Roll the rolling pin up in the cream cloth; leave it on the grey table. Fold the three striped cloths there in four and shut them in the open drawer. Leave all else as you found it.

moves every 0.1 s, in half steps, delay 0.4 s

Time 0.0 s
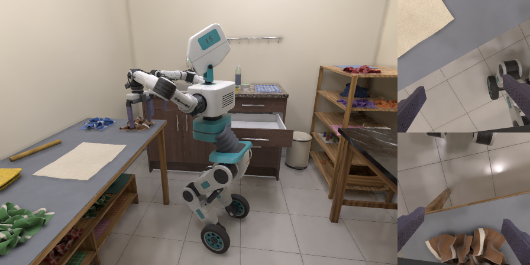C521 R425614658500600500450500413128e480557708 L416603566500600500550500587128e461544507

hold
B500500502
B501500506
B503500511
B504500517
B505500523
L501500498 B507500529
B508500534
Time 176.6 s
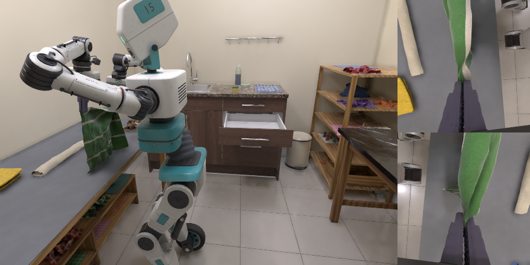C521 R386583570483598503403483514003e414524641 L375565495482598503597518485003e390515419

hold
hold
hold
hold
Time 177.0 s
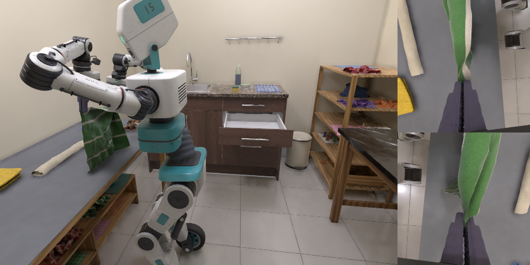C521 R386583570483598503403483514003e414524641 L375565495482598503597518485003e390515419

hold
hold
hold
hold
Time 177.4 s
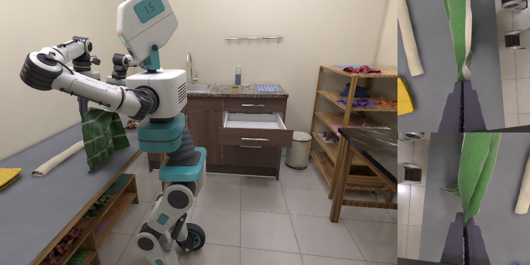C521 R386583570483598503403483514003e414524641 L375565495482598503597518485003e390515419

hold
R486504502 L484502498
R468506502 L468504498
R455510502 L456506498
R450510502 L448506497
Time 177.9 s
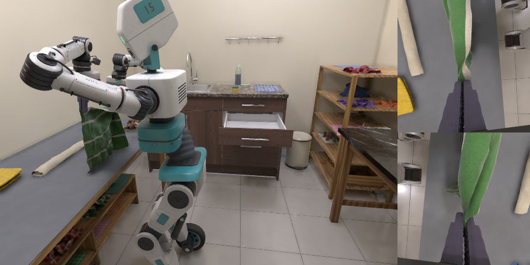C521 R386583570483598503403483514003e414524641 L375565495482598503597518485003e390515419

R449512500e484504488 L447506496500498500500
R450514499 L448508495
R454516497 L451512494499500502500
R458520495 L455516492e494506501
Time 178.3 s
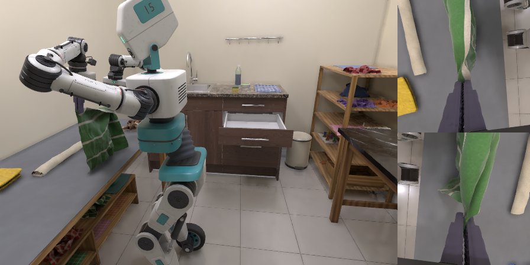C521 R381584570483599503402483514003e412525640 L370565495483598503597518485003e388517420

R461524495 L457522489
R461528492 L459526488
R462532490 L459532488
R465534490 L460532486
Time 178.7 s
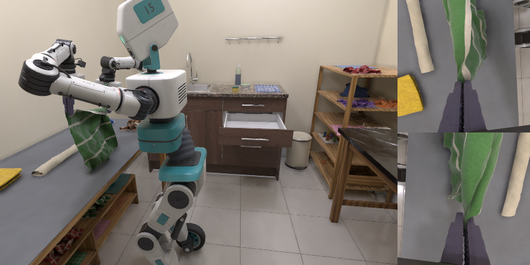C521 R370586570483599503402483514003e408527637 L359567494483599503598517486003e386520421

R468532492 L463530486
R471528492 L467528487
R477524494 L473524489
R484518495 L479516491
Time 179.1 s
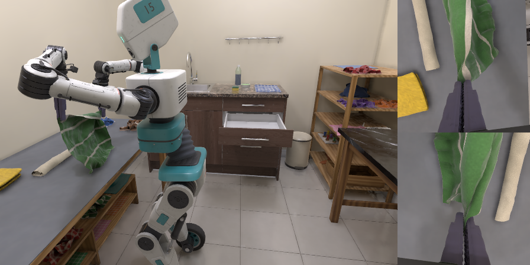C521 R361593568483599503402483514003e404530634 L349573492483599503597517486003e384523421

R491510498 L489510494
R497504500
R499502502
hold
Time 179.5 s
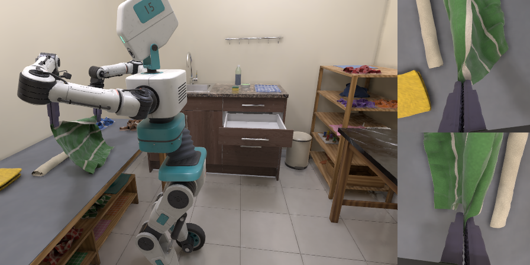C521 R355599566483599503402483514003e400532631 L342579490483598503597517485003e383526420

hold
hold
hold
hold
R512488504 L510486500
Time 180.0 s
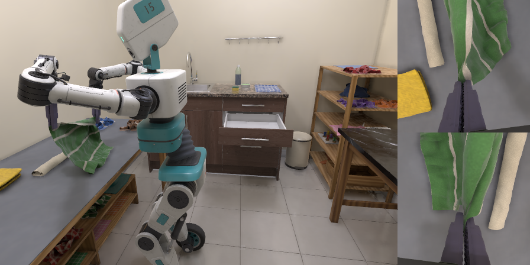C521 R353600565483598503403483514003e399533630 L341580489483598503597517485003e383527420

R523472506 L523472503498500499500
R535458507500500497500 L535458504
R541452509 L542452505498500499500e512472501
R545448510 L549450506500500497500e513470503
R548450510501502496500 L553452507498500496500e512472504
R551458510 L553458507498500496500e511474506
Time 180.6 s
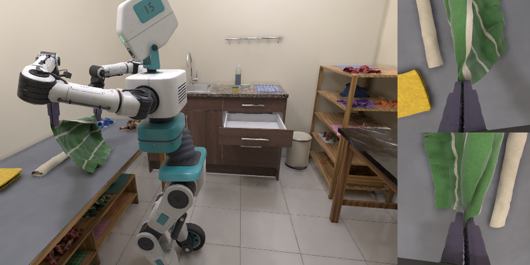C521 R357596566483598503403483514003e401532631 L345576490483599503597517485003e383526420

R551466510501500496500 L553468507498500496500
R558476507499500494500e524482514 L559478506499500494500
R563486507501500493500 L563484504498500493500
R566490507501500493500 L567488502498500493500
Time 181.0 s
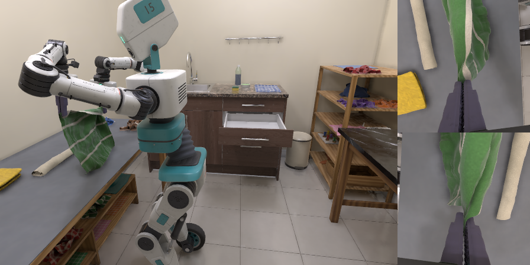C521 R366585568485599503402485515003e405527634 L355566492485599503598516485003e386520420

R567492505499500492500 L567490502498500493500
R560492504499502492500 L558492500499500492500
R548494504501502493500 L546494500498500493500
R526498503 L526498500e506490499
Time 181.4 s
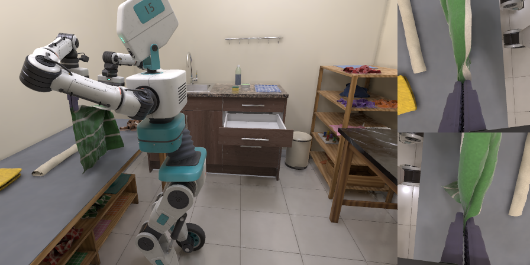C521 R379580569488599503402488514003e410524637 L368562493488599502598512485003e388516421

R509500502500500497500 Le506492499
hold
L501500498
hold
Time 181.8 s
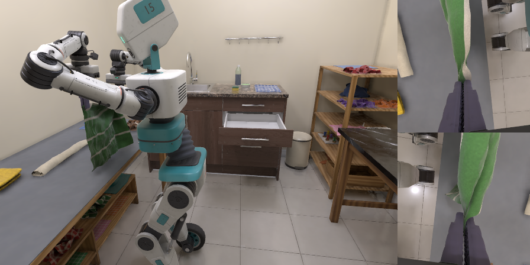C521 R390579570492600502401492515003e414523640 L379560494492600502599508485003e389514421

hold
hold
hold
B493500500
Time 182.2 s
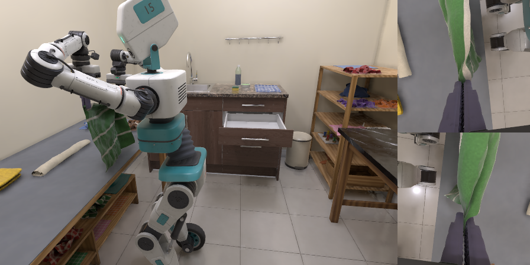C521 R391579570493600502401493515003e414523640 L380560494493600502599508485003e390513421

B479500500
B463500500
B453500500
L502498497500500500500 B451500500
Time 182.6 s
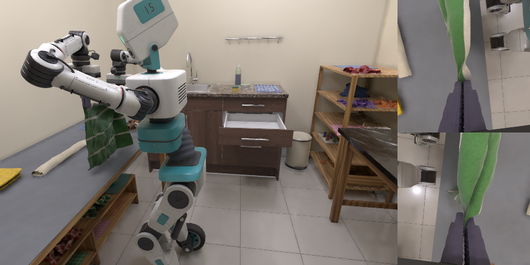C521 R391579570493600502401493515003e414523640 L380560494493600501599508485003e390513421

B457500500
R499502502 B470500500
B486500500
hold
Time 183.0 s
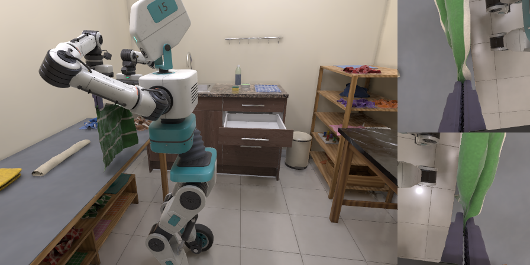C521 R404579568493600502401493515003e428523639 L393560492493600501599507485003e404513419

hold
hold
hold
L501498498
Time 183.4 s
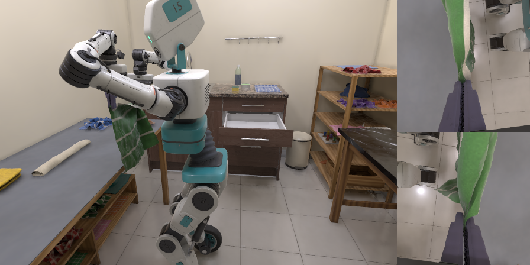C521 R419579566493600502401492515003e442523637 L408560490493600502599508485003e418514417

hold
hold
R500500500 L500500500
hold
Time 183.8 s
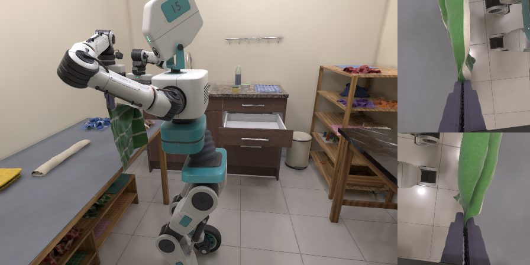C521 R418579566493600502401493515003e441523637 L407560490493600502599507485003e417514417

hold
hold
hold
hold
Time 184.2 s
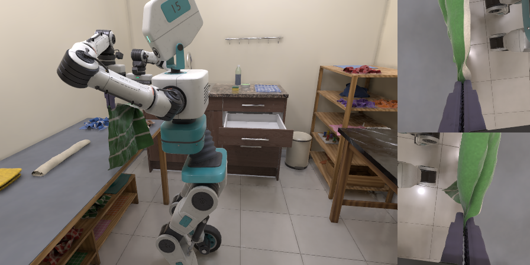C521 R418579566493600502401493515003e441523637 L407560490493600502599507485003e417513417

hold
hold
hold
hold
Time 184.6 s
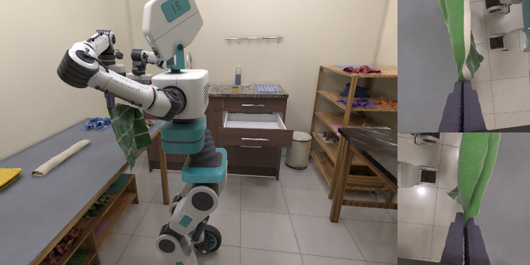C521 R418579566493600502401493515003e441523637 L407560490493600502599507485003e417513417

hold
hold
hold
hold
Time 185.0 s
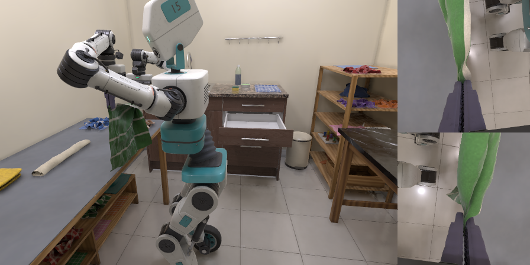C521 R418579566493600502401493515003e441523637 L407560490493600502599507485003e417513417

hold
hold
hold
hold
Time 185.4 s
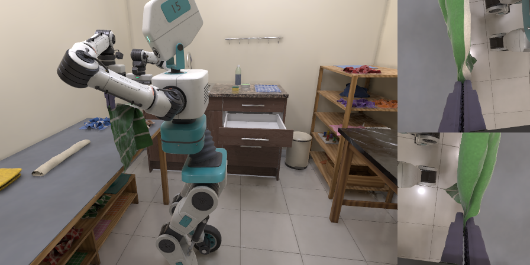C521 R418579566493600502401493515003e441523637 L407560490493600502599507485003e417513417

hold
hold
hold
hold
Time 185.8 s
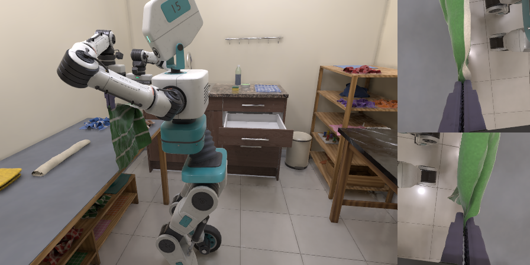C521 R418579566493600502401493515003e441523637 L407560490493600502599507485003e417513417

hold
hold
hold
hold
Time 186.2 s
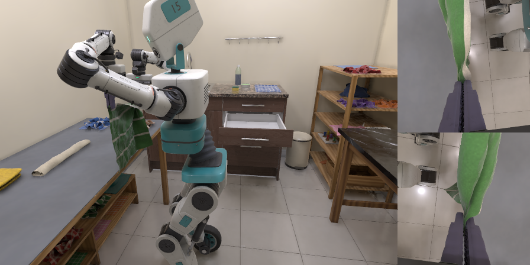C521 R418579566493600502401493515003e441523637 L407560490493600502599507485003e417513417

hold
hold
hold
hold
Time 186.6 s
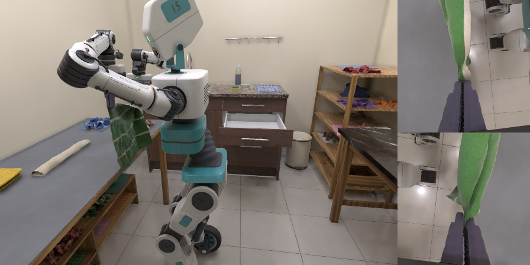C521 R418579566493600502401493515003e441523637 L407560490493600502599507485003e417513417

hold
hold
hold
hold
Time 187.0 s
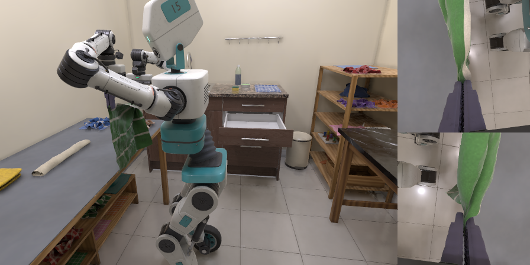C521 R418579566493600502401493515003e441523637 L407560490493600502599507485003e417513417

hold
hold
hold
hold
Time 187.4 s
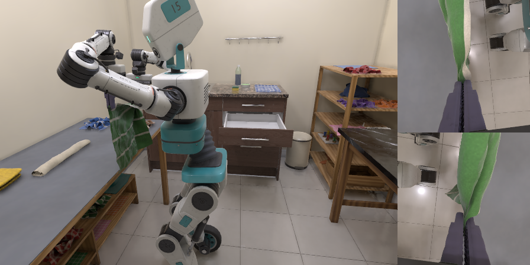C521 R418579566493600502401493515003e441523637 L407560490493600502599507485003e417513417

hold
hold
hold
R502504501 L501502498
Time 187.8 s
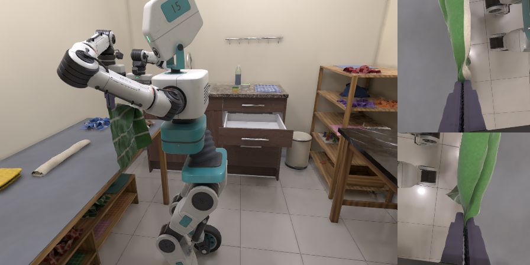C521 R418579566493600502401493515003e441523637 L407560490493600502599507485003e417513417

R502518501 L501518498
R502538501 L501536498
R503556500 L501554498
R503566500 L503564500
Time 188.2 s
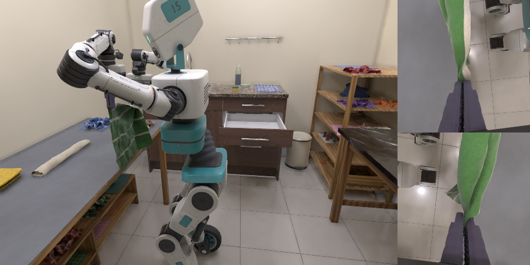C521 R418579566493600502401493515003e441523637 L407560490493600502599507485003e417513417

R503574500 L504574498
R504580501 L504578498e493528487
R504580501 L504580498e493526489
R503578500 L504578498e491528493
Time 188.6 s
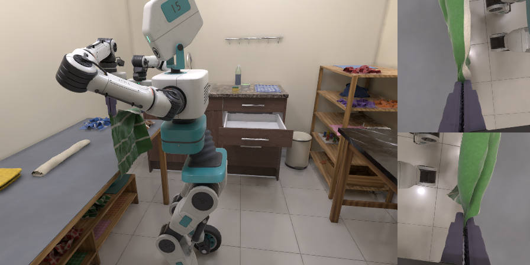C521 R418588566493600502401493515003e440526637 L407569490493600502599507485003e416516416

R503572500 L503574500
R503564500e491528498 L501568498
R496556502500500503500e494522501 L493558499500500503500
R488548503 L482552501
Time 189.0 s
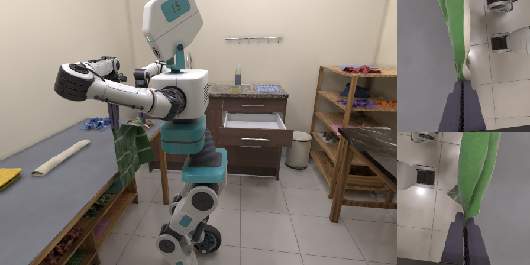C521 R419605566493600502401493515003e438534638 L408586490493600502599507485003e414522414

R479540504499500504500 L469548504502500504500
R471536505501500506500 L461544505501500506500
R465534506502500507500 L454540507499500507500
R458532505502500507500 L445540508499500507500
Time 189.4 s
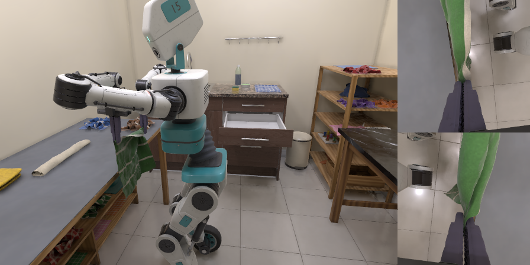C521 R419617566493600502401492515003e436540638 L407598490492600502599508485003e412528414

R451530507499500507500 L438538507502500507500
R444526509499500507500 L433534508502500507500e490514510
R441520510501500508500 L430528511501500508500e488506516
R441514510 L430520511
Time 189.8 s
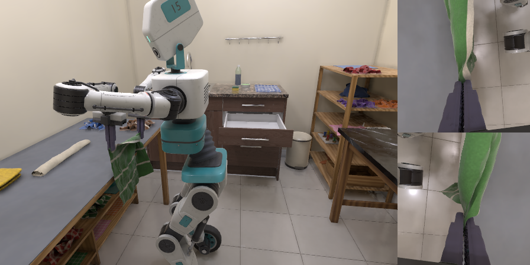C521 R412626567489599503402488515003e435545637 L398609491489599502598512486003e409534415

R439510510501500506500 L431512509499500507500
R436504510499500507500e492494491 L429506510501500508500
R433502511501500508500e489494489 L427504511501500508500
R429500510502500507500 L424504509501500506500
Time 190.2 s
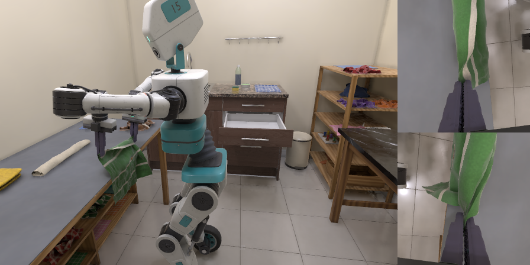C521 R400631568484599503402484514003e433548637 L384616493484599503598516486003e406537417

R426502510502500507500 L423504510501500506500
R424502512499500507500 L420502511501500508500
R423500513499500507500 L422502512501500508500
R422500512501500508500 L423502510501500508500
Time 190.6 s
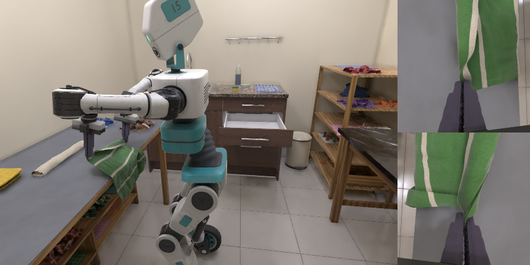C521 R386632570480598504403480514003e431548635 L369617496480598503597520486003e403538422

R422500512 L424502509501500508500
R427502511502500507500 L427502511e487504533
R432500512 L431500509501500506500e488504531
R436500510501500506500 L437498509499500507500e490504528
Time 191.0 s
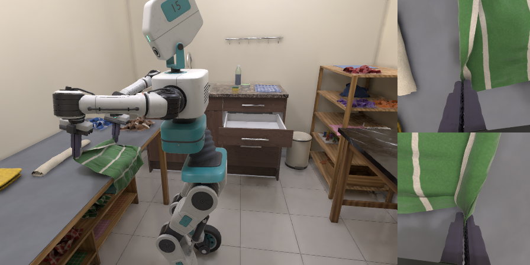C521 R370632573476597504404476514003e428549631 L352618498476597504596524486003e400541427

R443498508501500506500 L444500507499500507500e490506528
R450500509501502506500 L449502506501500506500e492504527
R458500508501500506500 L458500505e493508522
R468500505 L469500504500500503500e496508515
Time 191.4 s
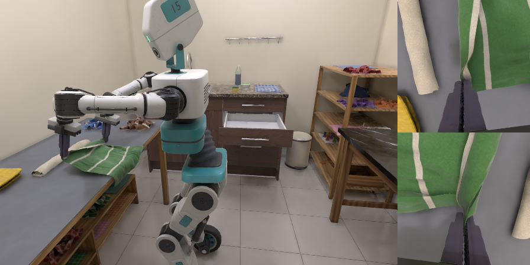C521 R355632575473596505405473514003e424550626 L337619500473596505595527486003e397542434

R482500504500500503500 L483500502e498502509
hold
hold
hold
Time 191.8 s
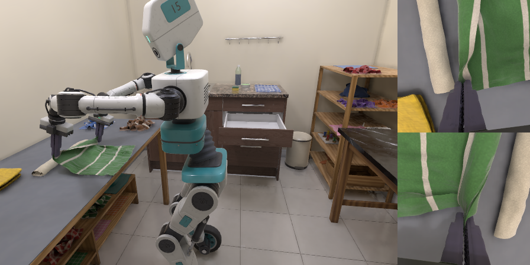C521 R345632576470595505406470514003e421552622 L327619502471595505594530486003e395544440

hold
hold
hold
hold
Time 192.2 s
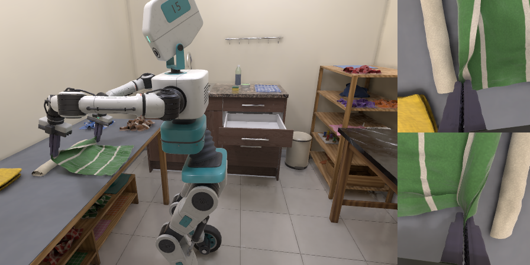C521 R344632577469595505406469514003e420552621 L326619502470595506594531486003e394544441

R499498502 L487498500
L475494503
R497496500 L473492505
R499494502 L479490501
R503490500500500497500 L494488498498500499500
R508486499499500492500 L514486496497500495500
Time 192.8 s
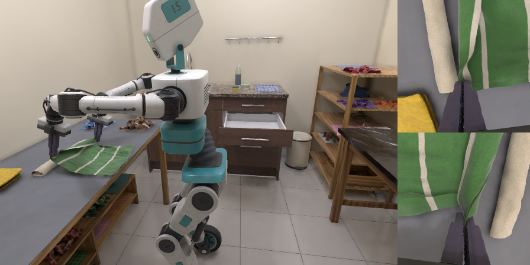C521 R344632577469595505406469514003e420552621 L324618502470595506594531486003e394544442

R516480500498500486500 L532484492496500489500
R520478498498500483500 L547484489497500485500
R522480497498500483500 L554488489498500480500
R527484495498502480500 L557492489496500479500
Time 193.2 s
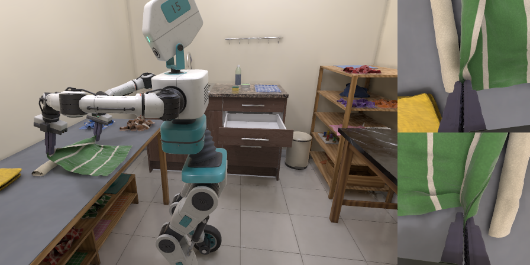C521 R344630576471596504405470514003e420551621 L322616503471596505595529486003e393544446

R531488496498502480500 L561496490496500479500e504490488
R534492496496500482500 L561496490496500482500e504490485
R538494494496500482500 L563498488496500482500e504494485
R543498494498500480500 L564500490496500479500e504496488
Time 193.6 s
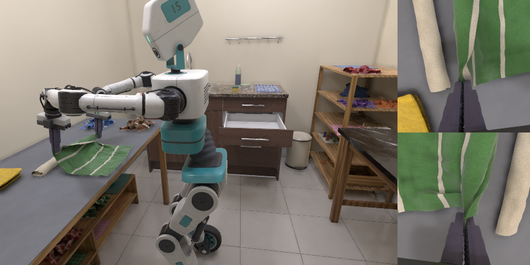C521 R348626576483598503403482514003e419549619 L331613501483598504597518485003e394542444

R545502492498500483500 L561506490498500480500
R545506492498500483500 L557510492496500482500
R548512494498500483500 L557518492495500483500
R549514493498500483500 L555524492497500485500
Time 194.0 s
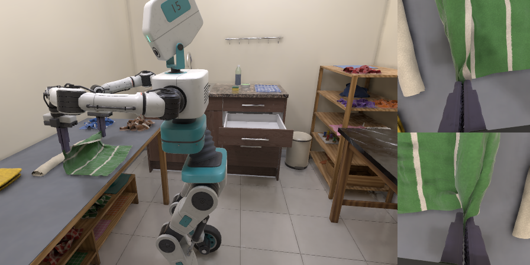C521 R355624575495600501401495515003e419548618 L343612499494600502599506485003e395541440

R548516494497500485500 L550530491500500484500
R546518493497500485500 L547532492500500484500
R543522494498500486500 L545536495497500485500e501514496
R543524494498500486500 L543542494497500485500e498514503
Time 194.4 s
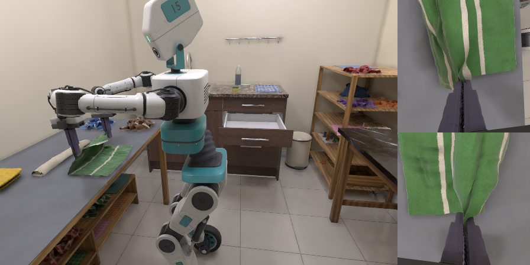C521 R366626573509600499402509515003e419549619 L358615497509600499599491485002e396542438

R542526495498500486500e500510500 L541546494497500485500
R539526495498500486500 L536546493498500486500
R535522494497500488500 L529542495499500489500
R527518495497500490500 L524534496499500492500
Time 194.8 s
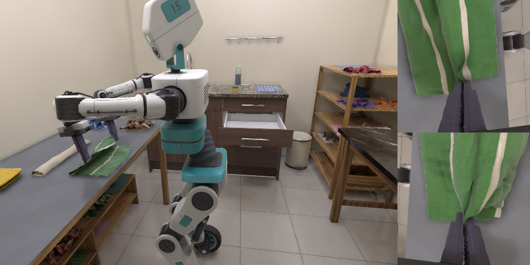C521 R376630572520598498403520515003e420552620 L368623496520598498597480486002e396545435

R514510498 L511516499
L504504498
hold
L500500500
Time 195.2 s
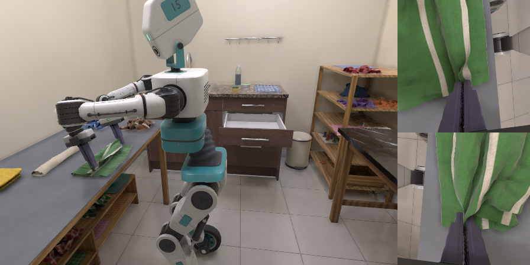C521 R384635571529596496405529514003e421555621 L375632495529595497594470486002e396550436

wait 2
R497500500
hold
R499500502501500498500
hold
